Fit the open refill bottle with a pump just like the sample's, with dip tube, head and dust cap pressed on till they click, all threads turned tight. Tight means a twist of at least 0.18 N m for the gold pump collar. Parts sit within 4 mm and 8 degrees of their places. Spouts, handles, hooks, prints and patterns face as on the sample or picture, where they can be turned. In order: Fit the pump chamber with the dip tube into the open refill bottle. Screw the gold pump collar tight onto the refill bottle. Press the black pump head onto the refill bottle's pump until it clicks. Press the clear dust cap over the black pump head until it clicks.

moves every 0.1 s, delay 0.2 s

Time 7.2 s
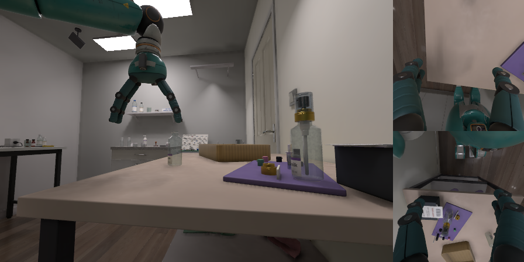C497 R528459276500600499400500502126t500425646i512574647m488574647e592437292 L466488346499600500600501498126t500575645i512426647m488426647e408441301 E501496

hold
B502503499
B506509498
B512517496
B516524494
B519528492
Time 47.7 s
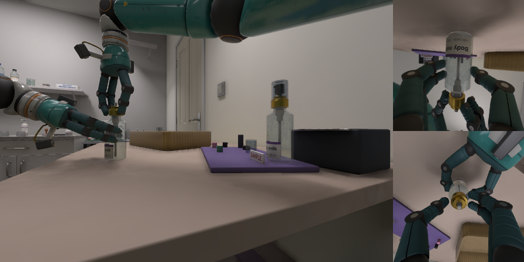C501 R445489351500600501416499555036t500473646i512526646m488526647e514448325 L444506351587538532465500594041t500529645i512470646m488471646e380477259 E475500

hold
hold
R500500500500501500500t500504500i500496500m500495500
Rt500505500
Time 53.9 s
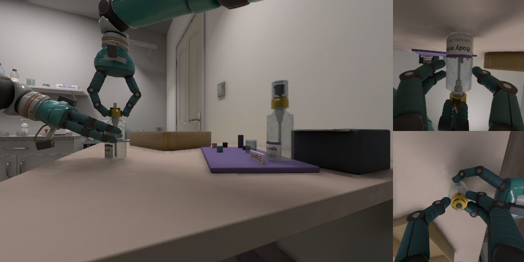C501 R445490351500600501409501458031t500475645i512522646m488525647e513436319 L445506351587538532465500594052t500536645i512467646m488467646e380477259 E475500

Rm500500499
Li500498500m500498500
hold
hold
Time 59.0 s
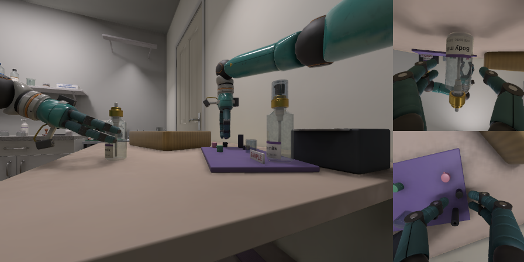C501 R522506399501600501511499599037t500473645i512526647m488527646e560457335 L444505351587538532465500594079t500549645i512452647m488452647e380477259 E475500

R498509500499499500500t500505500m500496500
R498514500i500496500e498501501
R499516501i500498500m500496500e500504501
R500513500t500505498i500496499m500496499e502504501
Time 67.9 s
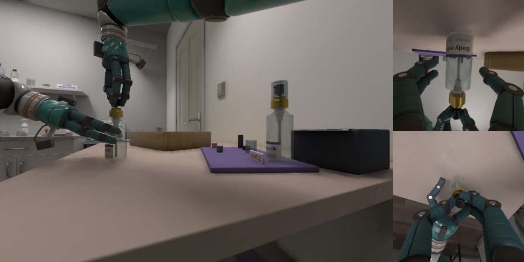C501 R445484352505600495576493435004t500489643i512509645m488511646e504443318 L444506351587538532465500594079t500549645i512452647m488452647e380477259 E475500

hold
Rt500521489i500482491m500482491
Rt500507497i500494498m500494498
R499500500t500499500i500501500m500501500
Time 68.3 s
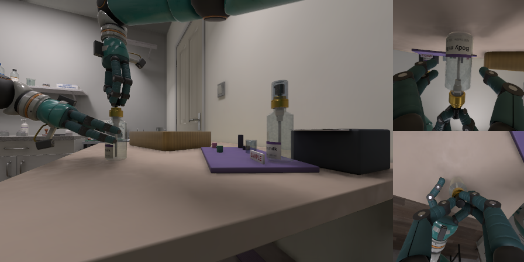C501 R445484352506600495576493435004t500489643i512509646m488511646e504443318 L444506351587538532465500594079t500549645i512452647m488452647e380477259 E475500

Rt500498500i500502500m500502500
Rt500498500i500503500m500503500
Rt500497500i500503500m500504500
Rt500486501i500515500m500514500
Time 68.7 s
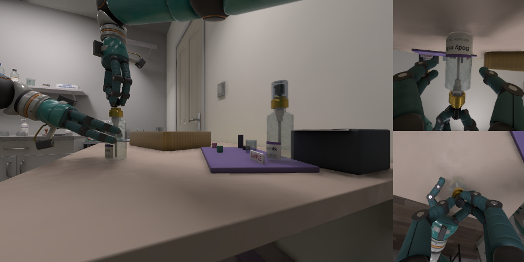C501 R444483352506600495576493435009t500486644i512512646m488513646e504443317 L444506351587538532465500594079t500549645i512452647m488452647e380477259 E475500

Rt500488501i500518500m500516500
Rt500492501i500517500m500515500
Rt500497501i500512500m500510500
hold
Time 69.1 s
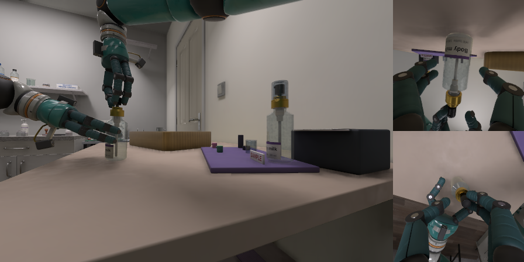C501 R444484352506600495576493435034t500474645i512525646m488527646e504443317 L444506351587538532465500594079t500549645i512452647m488452647e380477259 E475500

Rm500502500
R500499501i500501500m500499500
Ri500498501m500497500
R500498500i500497501m500496500
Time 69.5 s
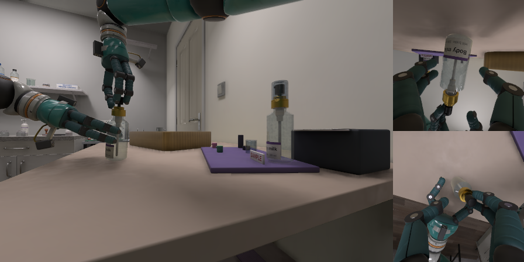C501 R444484352506600495576493435044t500473646i512534646m488533646e504443317 L444506351587538532465500594079t500549645i512452647m488452647e380477259 E475500

R501494499i500496501m500496500
R502490500i500495500m500496500
R510484501i500496500m500496500
R521480502i500496500e524484506
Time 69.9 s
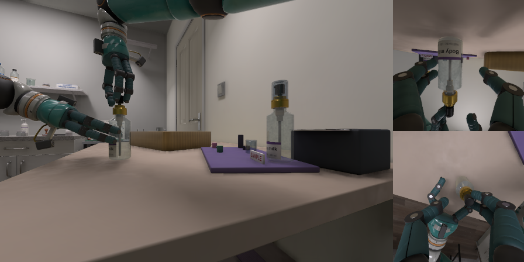C501 R445482352506600495576493435040t500473646i512531647m488529646e503443317 L444506351587538532465500594080t500549645i512452647m488452647e380477259 E475500

R534486504501500501500i500497499m500498500e545481517
R542497504e558486521
R548505505500500501500m500499500
R551509505
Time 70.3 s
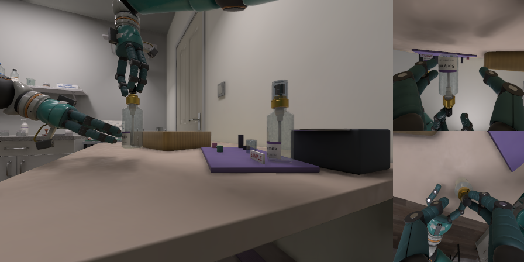C501 R455476353505600496576494435036t500473646i512526647m488526646e513437320 L444505351587538532465500594079t500549645i512452647m488452647e380477259 E475500

R553512505500499501500
R553512505
R553513505500500500500
R553514505500500500500
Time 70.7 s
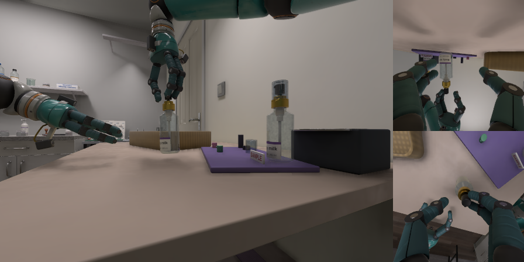C501 R478480356503600497576496435036t500473646i512526646m488526646e540435327 L444506351587538532465500594079t500549645i512452647m488452647e380477259 E475500

R553514505501500501500i500501501m500501500e552506495
R554513505
R553513505
R553515506500500500500
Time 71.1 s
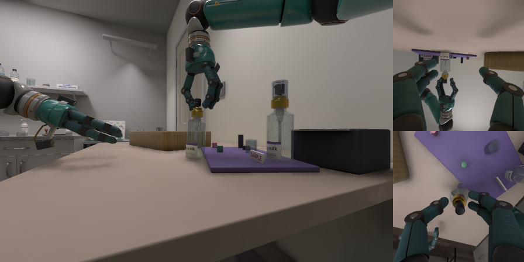C501 R501486358502600498576498435036t500473646i512526647m488526646e564438328 L444506351587538532465500594079t500549645i512452647m488452647e380477259 E475500

R550518506
R546519505501500501500
R537519503
R525519502
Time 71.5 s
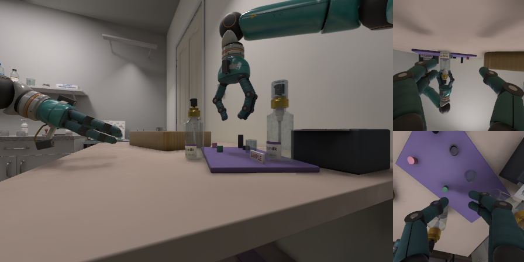C501 R523493360501600499576498435037t500473646i512527647m488526646e583444323 L444506351587538532465500594079t500549645i512452647m488452647e380477259 E475500

R513517502
R505513501
R501507500
R500504500
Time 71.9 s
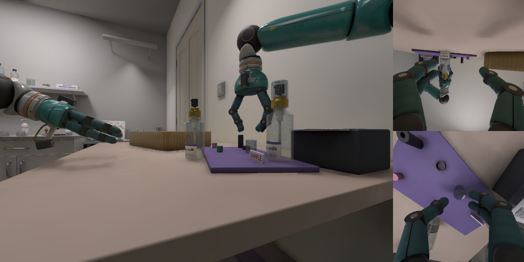C501 R532500361500600499576499435037t500473646i512527647m488526646e593448318 L444506351587538532465500594079t500549645i512452647m488452647e380477259 E475500

hold
hold
R500501500
R500505500
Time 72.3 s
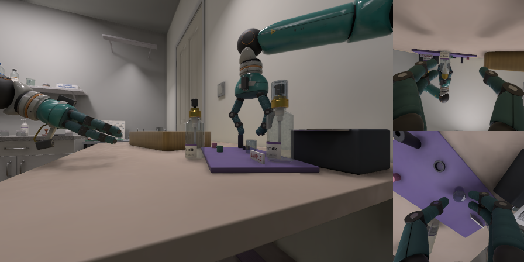C501 R532502361500600499576499435037t500473646i512527647m488526646e593449318 L444506351587538532465500594079t500549645i512452647m488452647e380477259 E475500

R500510500500499500500
R499516500e500500500
R499519500
R500515500
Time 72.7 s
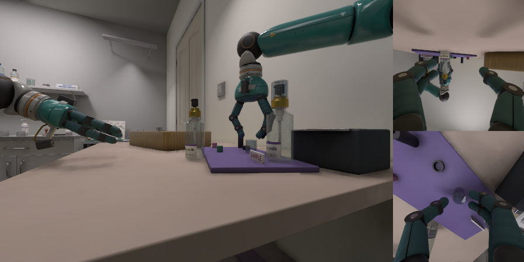C501 R532505361500600499577499436037t500473646i512527647m488526646e594449319 L444506351587538532465500594079t500549645i512452647m488452647e380477259 E475500

R500511500
R500505500
R500502500
hold
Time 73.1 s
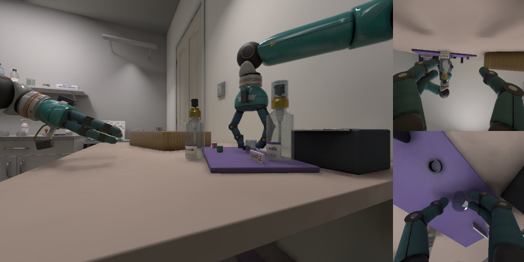C501 R532511361500600499577499436037t500473646i512527647m488526646e594450319 L444506351587538532465500594079t500549645i512452647m488452647e380477259 E475500

hold
Rt500505500i500495500m500496500
R500500500500501500500i500494500m500495500
Rt500505500i500494500
Rt500505500i500494500m500495500
R500500500500499500500t500505500i500494500m500495500
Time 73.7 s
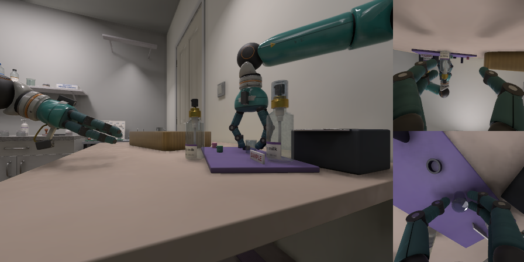C501 R532511361500600499576499435030t500476646i512523647m488524646e594450319 L444506351587538532465500594079t500549645i512452647m488452647e380477259 E475500

Rt500506500i500494500m500495500
Rt500502499i500498499m500499500
Rt500513495i500490496m500491497
R500500500t500525487i500481491m500481492
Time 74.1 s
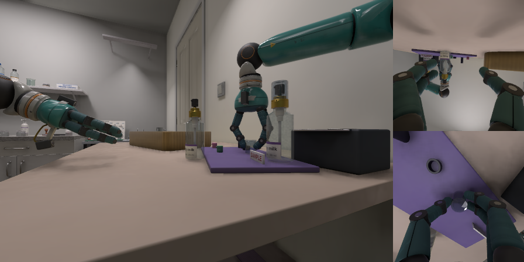C501 R532511361500600499577499436022t500480646i512518648m488520647e594450319 L444506351587538532465500594079t500549645i512452647m488452647e380477259 E475500

R500496500t500532482i500475488m500475488
R499491500t500530483m500475489
R495484499t500529484
R490478498t500528485i500476489
